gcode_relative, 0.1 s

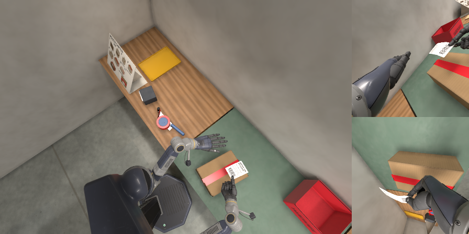R 527 52 214, 51 86 -1, -1 0 -100, 0, tips 15 42 123, 17 50 125, 6 45 62, -10 43 56, -22 42 51. L 471 264 258, 41 -10 -91, -88 22 -42, 28, tips 56 -104 74, 26 -140 101, 5 -153 102, -18 -145 98, -40 -123 85. Base. Camera 260 173 1266, 8 33 -94, 93 -36 -4

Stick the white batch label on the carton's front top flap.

T1 G91 G1 X-5.6 Y-3.7 Z-0.3 A0.1 B0.9 C0.1 S0.0
T2 G91 G1 X4.2 Y-4.6 Z-7.2 A0.0 B0.1 C-5.2 S27.8
